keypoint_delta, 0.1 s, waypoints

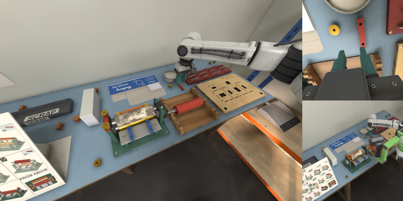R 184 408 504, 0 100 1, 92 -1 38, 32. Base. Head -25 50. Camera 482, 0 76 64, 100 0 0

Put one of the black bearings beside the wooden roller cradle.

R459422436500499500500499500 B500501500 E502500
